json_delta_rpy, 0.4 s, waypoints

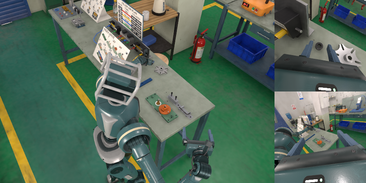R 315 -352 495, 44 89 -13, 89 -45 -1, 110. L 552 674 48, 67 47 -57, 57 -82 0, 48. Base. Camera -195 -826 1467, 26 62 -74, 93 -37 1

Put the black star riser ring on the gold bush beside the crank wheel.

{"right": {"position": {"x": 0.5, "y": 0.2, "z": -0.3}}, "left": {"position": {"x": 14.7, "y": 8.8, "z": -30.1}, "rotation": {"roll": 0.1, "pitch": 0.0, "yaw": 0.0}, "grip": 0.40}}
